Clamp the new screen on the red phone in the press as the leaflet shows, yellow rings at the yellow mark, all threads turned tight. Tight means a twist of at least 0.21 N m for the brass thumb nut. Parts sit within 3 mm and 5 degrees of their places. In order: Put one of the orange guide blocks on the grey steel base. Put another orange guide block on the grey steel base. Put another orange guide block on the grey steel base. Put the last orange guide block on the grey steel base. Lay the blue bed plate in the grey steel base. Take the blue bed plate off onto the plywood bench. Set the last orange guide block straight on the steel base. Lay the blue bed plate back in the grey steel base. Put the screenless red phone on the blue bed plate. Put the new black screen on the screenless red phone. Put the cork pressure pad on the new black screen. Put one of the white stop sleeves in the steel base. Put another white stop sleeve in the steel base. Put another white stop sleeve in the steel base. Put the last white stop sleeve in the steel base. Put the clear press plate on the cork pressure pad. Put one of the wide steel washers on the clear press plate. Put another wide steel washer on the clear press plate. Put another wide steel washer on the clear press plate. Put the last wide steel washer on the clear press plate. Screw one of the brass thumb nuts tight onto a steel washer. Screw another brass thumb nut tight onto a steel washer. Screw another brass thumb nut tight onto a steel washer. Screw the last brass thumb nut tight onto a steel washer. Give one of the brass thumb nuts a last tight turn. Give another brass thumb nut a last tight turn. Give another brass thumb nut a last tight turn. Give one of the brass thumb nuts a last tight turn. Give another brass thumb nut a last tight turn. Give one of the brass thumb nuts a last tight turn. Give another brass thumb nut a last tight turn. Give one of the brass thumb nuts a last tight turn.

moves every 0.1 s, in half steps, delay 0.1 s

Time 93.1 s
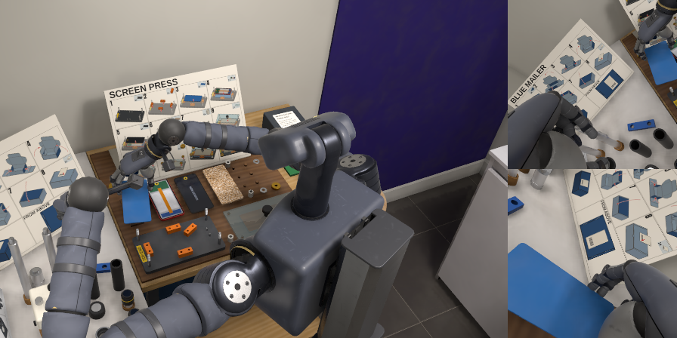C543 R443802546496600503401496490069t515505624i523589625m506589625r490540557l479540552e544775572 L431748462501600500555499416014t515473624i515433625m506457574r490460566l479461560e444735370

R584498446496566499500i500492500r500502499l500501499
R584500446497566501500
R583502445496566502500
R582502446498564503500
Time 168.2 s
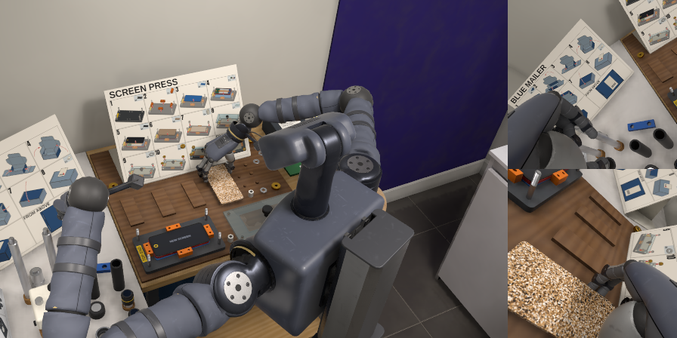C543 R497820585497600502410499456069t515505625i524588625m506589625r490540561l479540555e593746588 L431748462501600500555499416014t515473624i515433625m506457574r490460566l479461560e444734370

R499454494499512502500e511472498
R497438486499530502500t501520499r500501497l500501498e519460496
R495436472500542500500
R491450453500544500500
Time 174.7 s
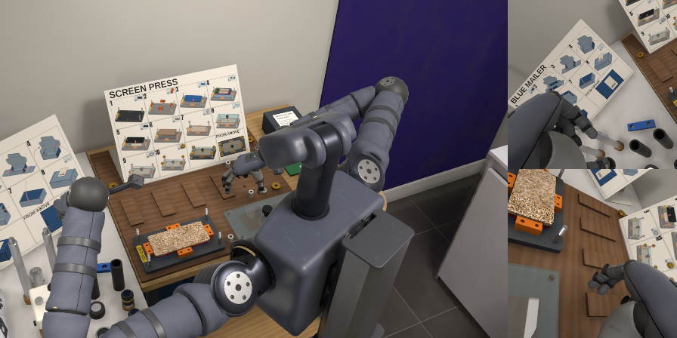C543 R520811562500600499400500496079t515500624i524593625m506593625r490540566l479539560e617733581 L431748462501600500555499416014t515473624i515433625m506457574r490460566l479461560e444734370

R530500534500472500500e538526482
R520498523500480500500e522520488
hold
R502500501
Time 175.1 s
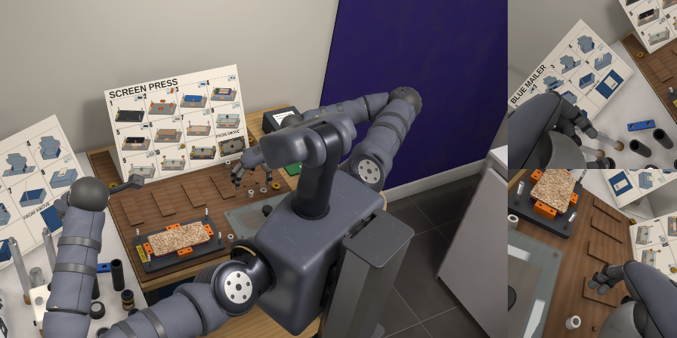C543 R524810567500600499402500481079t515500624i524593625m506593625r490540566l479539560e623737578 L431748462501600500555499416014t515473624i515433625m506457574r490460566l479461560e444734370

hold
hold
R500504500t500508500i499492500m500493500
R499506502t500512500i499488500m500488500
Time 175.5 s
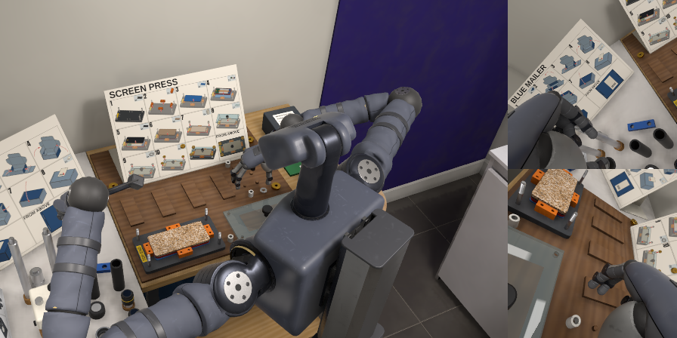C543 R524811567500600499402500481076t515501624i524592625m506592625r490540566l479539560e623737578 L431748462500600500555499416014t515473624i515433625m506457574r490460566l479461560e444734370

R499506502t500512500i500488500m500488500e502508501
R500506500502500501500t500511500i500488500m500488500e506512499
R502508501t500510500i500488500m500488500e506508499
R500506500t500510500i500488500m500488500e497506501
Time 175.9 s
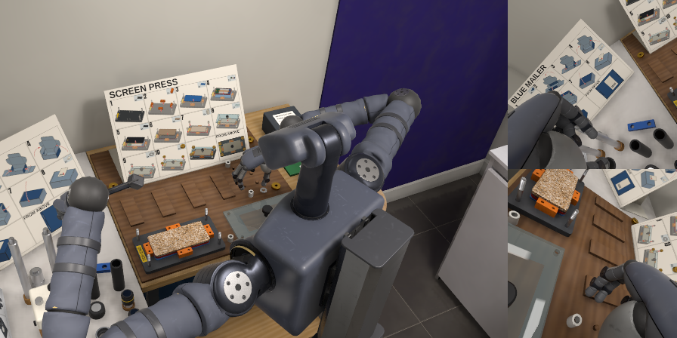C543 R524812568500600500402500481045t515516625i524575625m506576626r490540566l479539560e623739578 L431748462500600500555499416014t515473624i515433625m506457574r490460566l479461560e444734370

R500506500t500509500i500495500m500495500e497506501
R500508500t500504500m500498500e502506501
R500508500t500503499i500497499m500496499r500500499l500500499e497506501
R500506500t500502500i500497500m500497500r500501500l501500500e499506502
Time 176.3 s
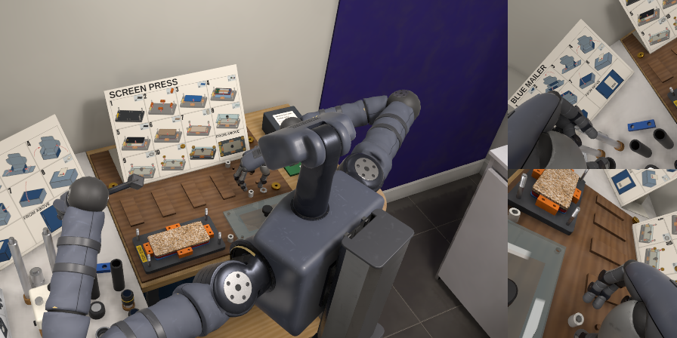C543 R524814568500600500402500481031t515523624i524570625m506570625r490540566l479539559e623740578 L431748462500600500555499416014t515473624i515433625m506457574r490460566l479461560e444734370

R500506500t500504499m500498499r500500499e497506501
R500506500t501511498i499496499m500496498r500500498l500501498e502506501
R500506500t500502500i500499500m500499500r500499500l500501500
R500506500t500506499i500496499m500496499r500500499l500500499
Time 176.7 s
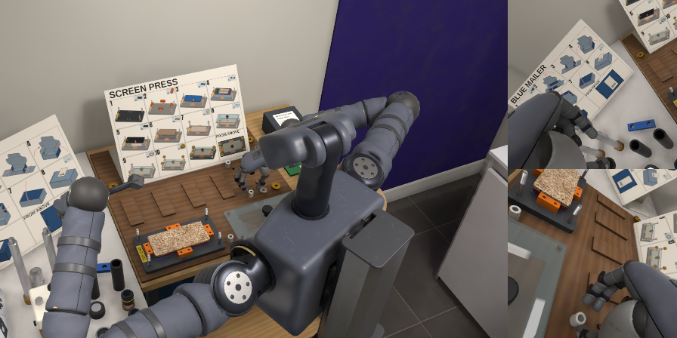C543 R524815568500600500402500481019t516531623i523565625m506565624r490540565l479540558e623741578 L431748462500600500555499416014t515473624i515433625m506457574r490460566l479461560e444734370

R500508500t499495502i501502501m500502502r500500502l500500501
R500508500t500496501m500502501l500499501
R500516500r500500501
R500524500
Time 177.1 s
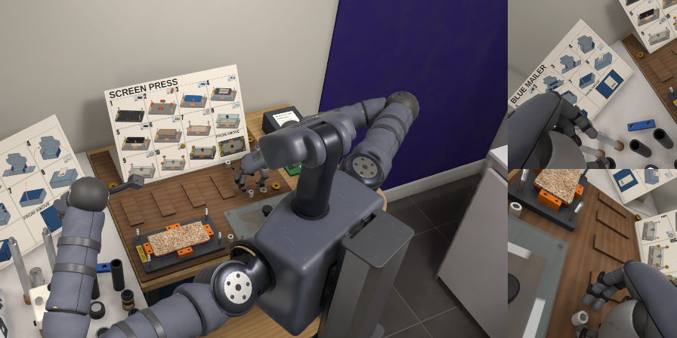C543 R524817568500600500402500481025t515527624i524567626m506567625r490540566l479539559e622742579 L431748462500600500555499416014t515473624i515433625m506457574r490460566l479461560e444734370

R500522500
R500514500
R502508501
hold
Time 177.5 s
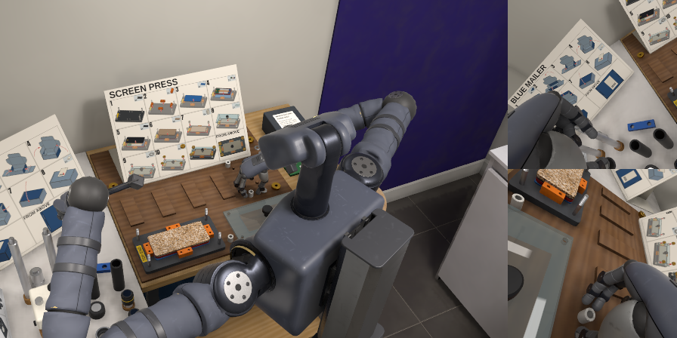C543 R524821568500600500402500481026t515526624i524567626m506567625r490540566l479539560e621742579 L431748462500600500555499416014t515473624i515433625m506457574r490460566l479461560e444734370

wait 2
Rt500506500i500494500m500495500
hold
Rt500506500i500494500m500495500
Rt500505500i500494500m500494500
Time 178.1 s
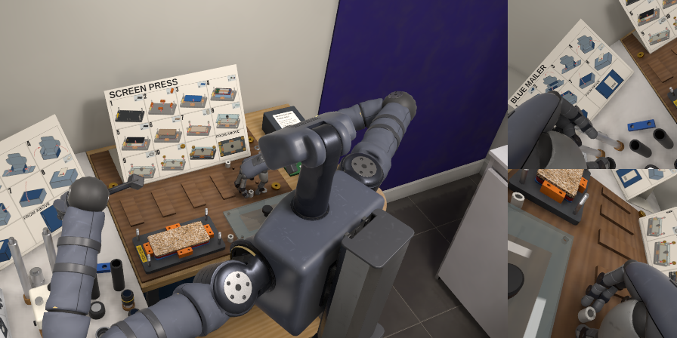C543 R524821568500600500402500481017t515531624i524562626m506563626r490540566l479539560e621742579 L431748462500600500555499416014t515473624i515433625m506457574r490460566l479461560e444734370

Rt500504500i500494500m500495500
Rt500504500i499493500m500494500
Rt499500500i499499499m500494500
Rt500504499i499496499m500498499
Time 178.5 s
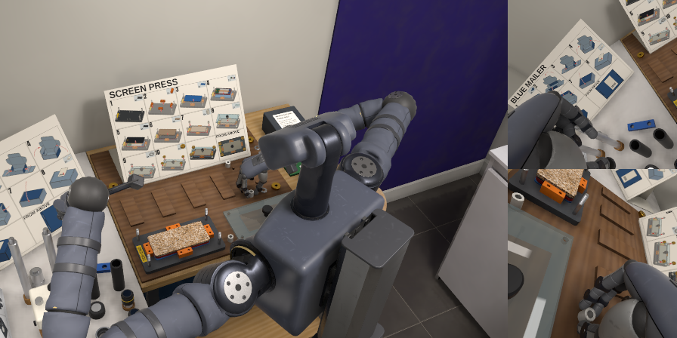C543 R524821568500600500402500481009t515534625i524558627m506558626r490540566l479539560e621742579 L431748462501600500555499416014t515473624i515433625m506457574r490460566l479461560e444734370

R500500500501498498500t501509497i499494498m500497498r500501498l500501498
Rt501513496i499492498m499496497r500500497l501500497
R500492500t501510497i498493498m499496498r500500497l501501497
R501480498i498493497r500500497l501501497
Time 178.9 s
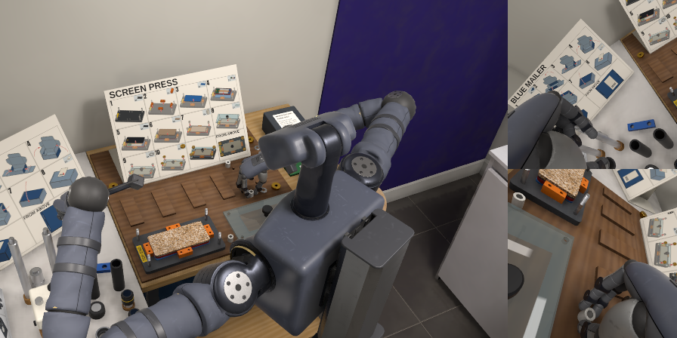C543 R524821568500600500402501480007t515535624i525558626m506557625r490540564l479539557e620742579 L431748462500600500555499416014t515473624i515433625m506457574r490460566l479461560e444734370

R494466491r500500497
R479458481r500500497l500500498
R461458464r500500497l500500498
R445466449
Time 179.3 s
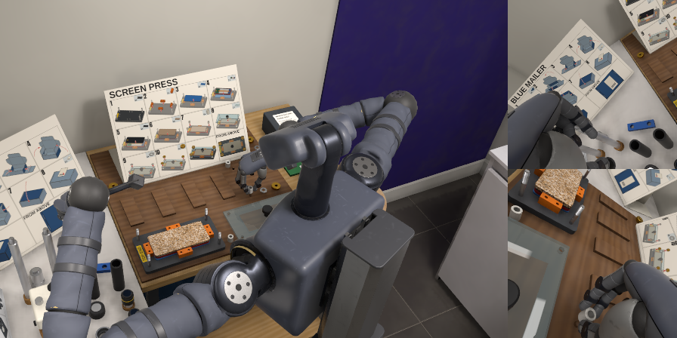C543 R521813565500600500402500480007t515535624i524557626m506557625r490540561l479540555e618740581 L432747462500600500555499416014t515473624i515433625m506457574r490460566l479461560e444734370

R436474441r500501497l500501498
R433480438
R434482437
R434482437r499501499l500501498
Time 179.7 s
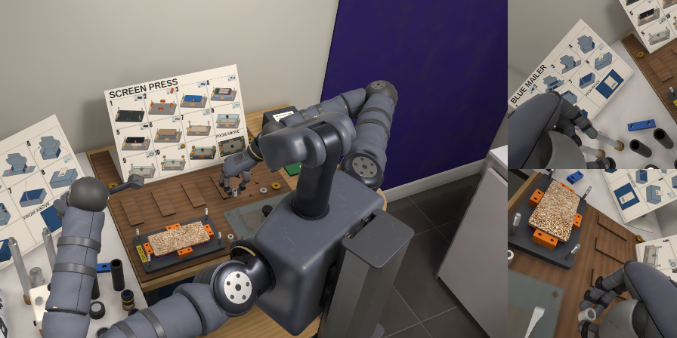C543 R507808552501600500402501480007t514535624i524557626m506557625r491541558l479541552e600737587 L431748462500600500555499416014t515473624i515433625m506457574r490460566l479461560e444734370

R438484442
R447486450
R459488461r500501499
R471492471
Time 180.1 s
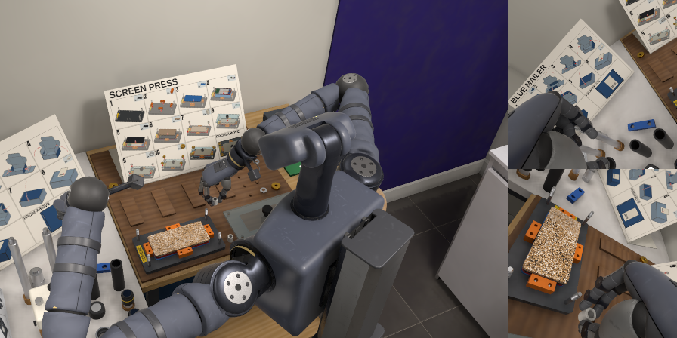C543 R495805541501600500402501480007t514535624i524557626m506557625r490542557l478542551e582736588 L431748462500600500555499416014t515473624i515433625m506457574r490460566l479461560e444734370

R485496483501502503500
R494498494
hold
hold
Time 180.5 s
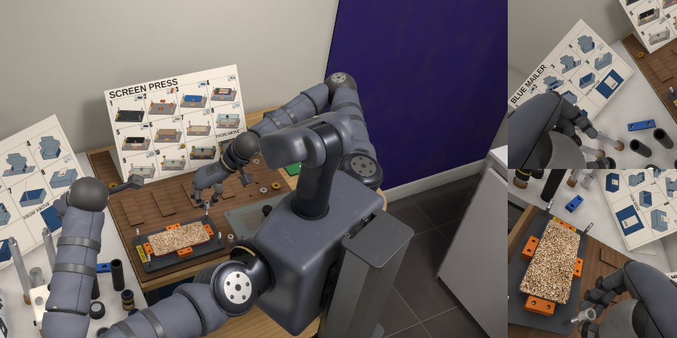C543 R492804537500600501402500481007t514535624i524557626m506557625r490542556l478542551e579736588 L431748462500600500555499416014t515473624i515433625m506457574r490460566l479461560e444734370

R499502502497500498500
R499506502494500498500
R500512500
R502518501
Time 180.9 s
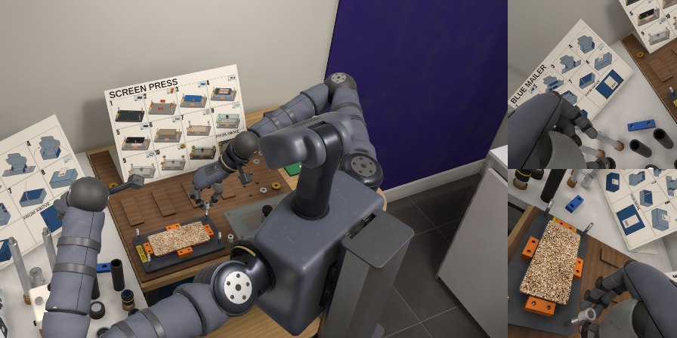C543 R492805537501600498402500481007t514535624i524557626m506557625r490542556l478542551e579737588 L431748462501600500555499416014t515473624i515433625m506457574r490460566l479461560e444734370

R502522501
R501526498
R501524498
R500522500e491504499
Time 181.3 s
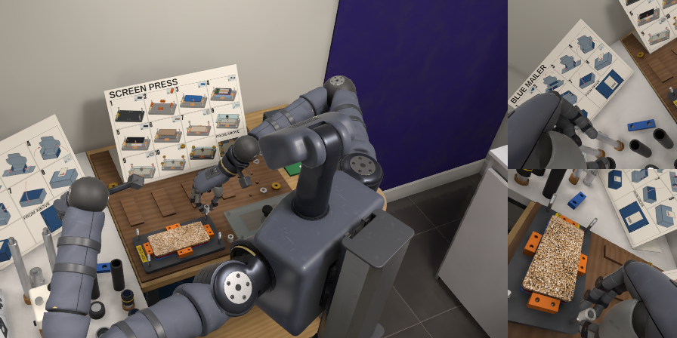C543 R492810537501600498402500481007t514535624i524557626m506557625r490542556l478542551e579740589 L431748462501600500555499416014t515473624i515433625m506457574r490460566l479461560e444734370

R500524500e491506499
R500530500e493514500
R500528500e497520501
R502518501
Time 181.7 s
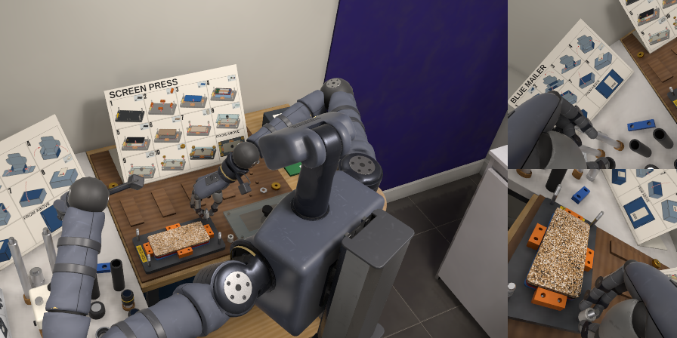C543 R492815537501600498402500481007t514535624i524557626m506557625r490542556l478542551e577742588 L431748462500600500555499416014t515473624i515433625m506457574r490460566l479461560e444734370

R502508501
R500502500
hold
hold
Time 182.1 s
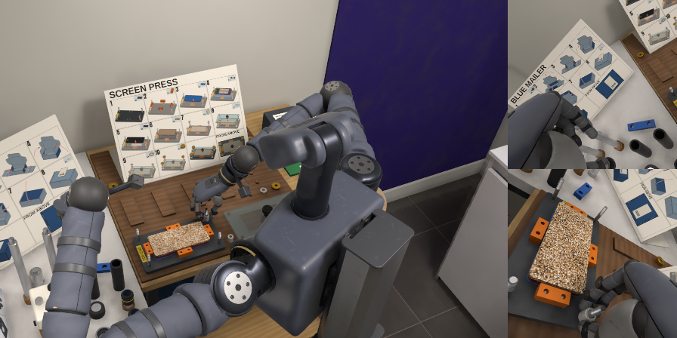C543 R492817537500600498402500481007t514535624i524557626m506557625r490542556l478542551e577743588 L431748462500600500555499416014t515473624i515433625m506457574r490460566l479461560e444734370

Rt502507498i499495498m500498499r500501500
Rt501502500i500498500m500499500r500501500
Rt500499500i500501500m500501500r500499500
Rt500498500i500502500m500502500r500499500
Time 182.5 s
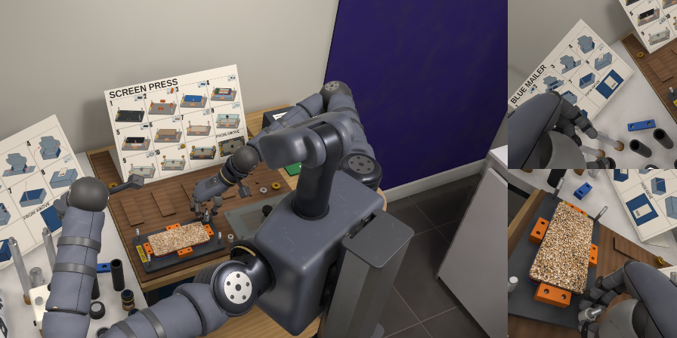C543 R492817537500600498402500481009t515534625i525558626m506557625r490543556l478542551e577743589 L431748462500600500555499416014t515473624i515433625m506457574r490460566l479461560e444734370

Rt500497500i499503500m500504500
Rt500496500i500504500m500505500
Rt500493500i500509500m500508500r500500503l500498503
Rt500495500i500507500r500499504l500499503
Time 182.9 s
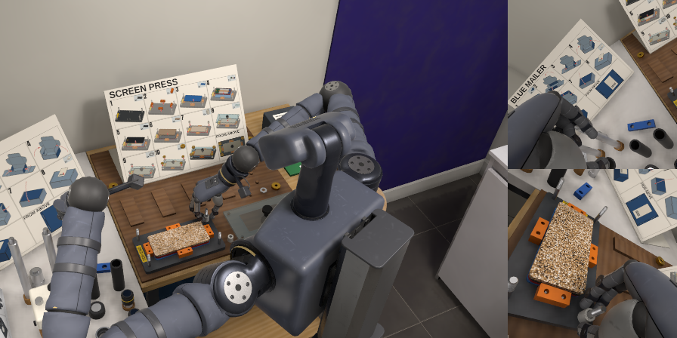C543 R492817537500600498402500481016t514530625i524562626m506562625r490542556l478542551e577743589 L431748462500600500555499416014t515473624i515433625m506457574r490460566l479461560e444734370

Rr500499507l501498506
Ri499501499m501502500l501499503
Rr500499504l500500502
Rr500500502l500500502
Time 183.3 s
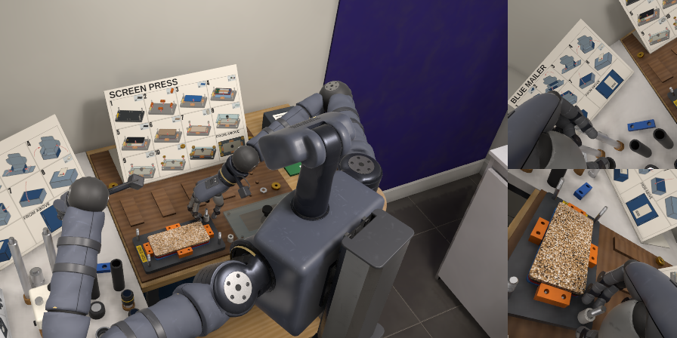C543 R492817537500600498402500481026t514526625i524567625m506567625r490541563l479539556e577743589 L431748462500600500555499416014t515473624i515433625m506457574r490460566l479461560e444734370

Rr500500502
Rt501500500r500500502
R500498500l500500502
hold
R500496500500498500500
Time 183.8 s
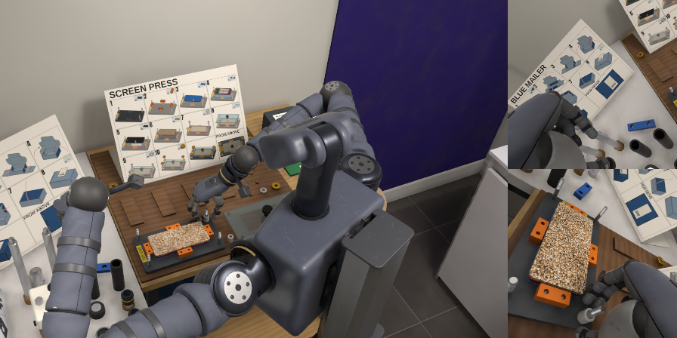C543 R492817537500600498402500481026t515526625i523568625m507568625r490540566l478539559e577743589 L431748462500600500555499416014t515473624i515433625m506457574r490460566l479461560e444734370

R500486500500496500500
R501478498503492499500
R505474496504478501500
R507474493506462502500
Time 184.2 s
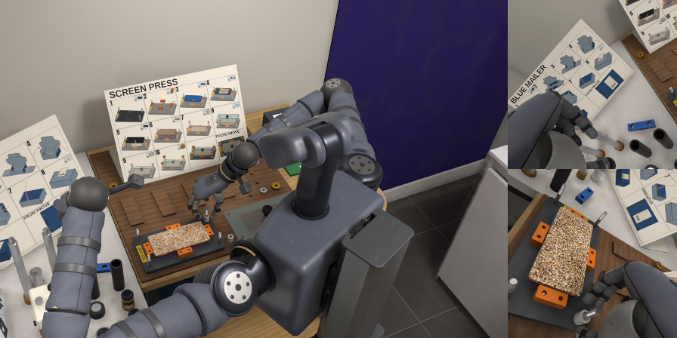C543 R492813537500600500404500473026t515526625i523568625m507568625r490540566l478539559e578739588 L431748462500600500555499416014t515473624i515433625m506457574r490460566l479461560e444734370

R515476488509450504500
R521480483508442506500
R526486479508440506500
R527490477509440508500
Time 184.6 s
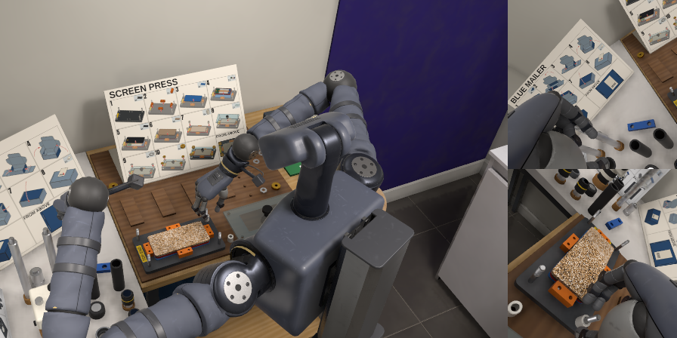C543 R496809534496600506422500437026t515526625i523568625m507568625r490540566l478539559e579733588 L431748462501600500555499416014t515473624i515433625m506457574r490460566l479461560e444734370

R530494477509438508500
R530498477506438509500
R530500477504438508500e503516502
R529502478503440509500e503520502
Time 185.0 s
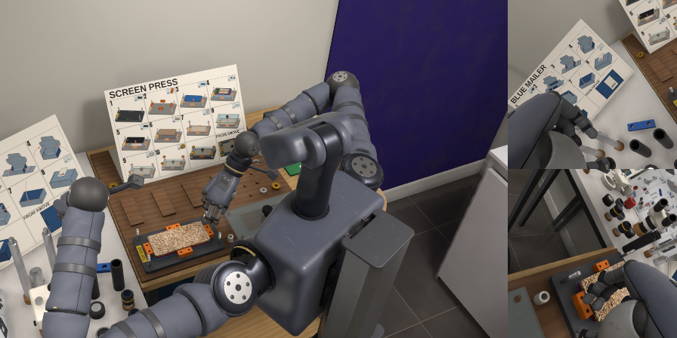C543 R502808529486599507458500409026t515526625i523568625m507568625r490540566l478539559e581735588 L431748462500600500555499416014t515473624i515433625m506457574r490460566l479461560e444734370

R529502478504440512500e502524501
R531504480502440511500e497522501
R527506482501444510500e494520501
R522508486499452509500e488516499
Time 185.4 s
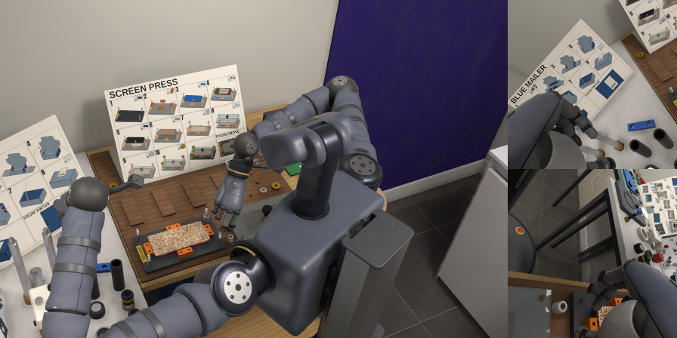C543 R508809524476597500500500400026t515526625i523568625m507568625r490540566l478539559e581740589 L431748462500600500555499416014t515473624i515433625m506457574r490460566l479461560e444734370

R514510490499464504500e490514501 Le499500502
R506510494499476504500e488508499
R504508498501488503500e497510501
Re500502500
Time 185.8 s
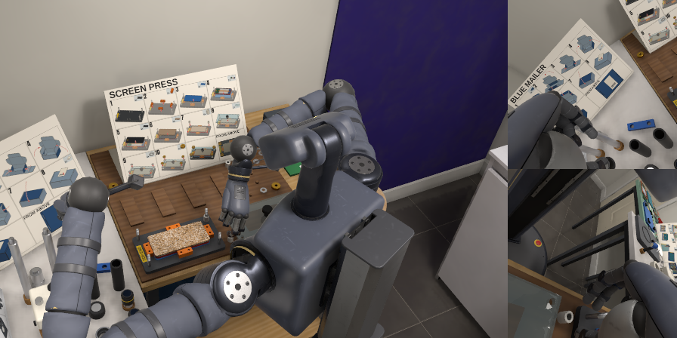C543 R510810523473596495519500402026t515526625i523568625m507568625r490540566l478539559e579742589 L431748462501600500555499416014t515473624i515433625m506457574r490460566l479461560e444735370

hold
hold
R500524500
R500544500
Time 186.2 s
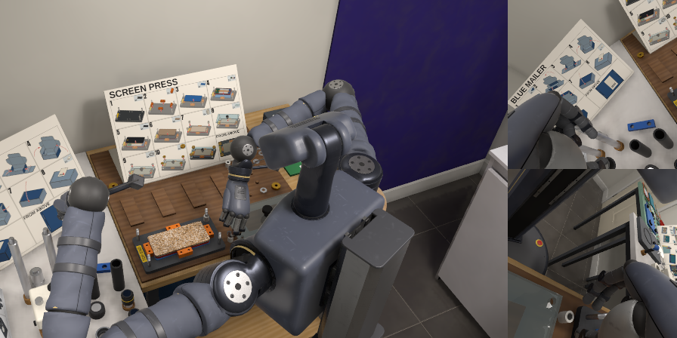C543 R510812523473596495519500402026t515526625i523568625m507568625r490540566l478539559e579743589 L431748462500600500555499416014t515473624i515433625m506457574r490460566l479461560e444734370

R502544501
R502534501500500500500
R501522498
R501514498
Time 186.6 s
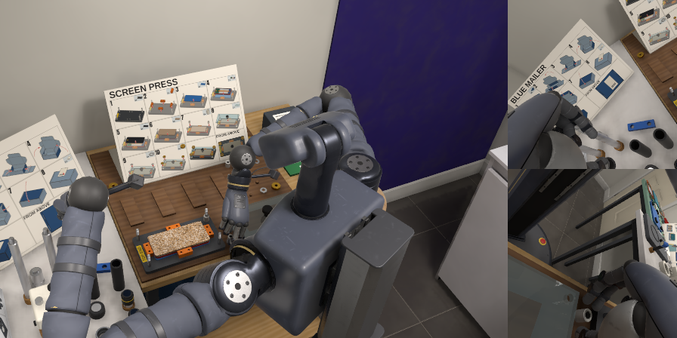C543 R510820523473596495520500402026t515526625i523568625m507568625r490540566l478539559e578747588 L431748462500600500555499416014t515473624i515433625m506457574r490460566l479461560e444734370

R500506500
hold
hold
R500500500t500505500i500497500m500496500
Rt500506500i500496500m500495500
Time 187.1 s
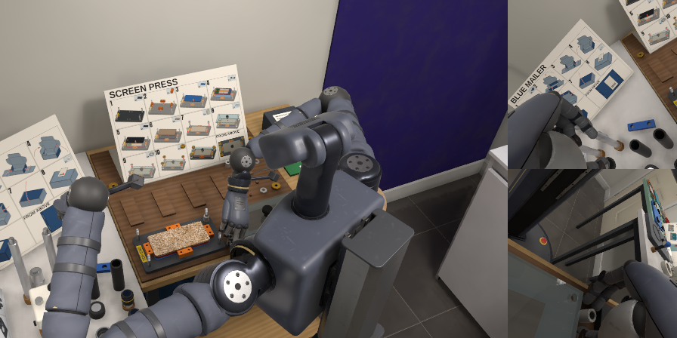C543 R510821523473596495520500402025t515527625i523567625m507567625r490540566l478539559e577748588 L431748462500600500555499416014t515473624i515433625m506457574r490460566l479461560e444734370

Rt500506500m500495500
Rt500505500i500496500m500495500
Rt500505500i500496500m500495500
Rt500505500i500496500m500495500
